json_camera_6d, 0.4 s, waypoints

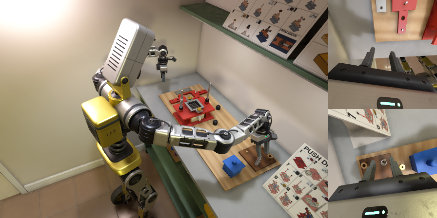R 508 226 1039, 18 93 31, -91 27 -31, 38. L -7 -223 1464, 0 75 66, 15 65 -74, 42. Base. Camera 987, 0 -75 -66
{"right": {"position": [0.508, 0.226, 1.039], "rotation": [0.371, 0.232, -0.899, -0.912, 0.274, -0.306], "gripper": 0.038}, "left": {"position": [-0.007, -0.223, 1.464], "rotation": [0.989, -0.095, 0.112, 0.147, 0.653, -0.743], "gripper": 0.042}, "base": [0.000, 0.000, 0.000]}

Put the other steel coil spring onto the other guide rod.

{"right": {"position": [0.505, 0.254, 1.065], "rotation": [0.372, 0.232, -0.899, -0.912, 0.273, -0.306], "gripper": 0.038}, "left": {"position": [-0.007, -0.223, 1.463], "rotation": [0.989, -0.095, 0.112, 0.147, 0.653, -0.743], "gripper": 0.042}, "base": [0.000, 0.000, 0.000]}
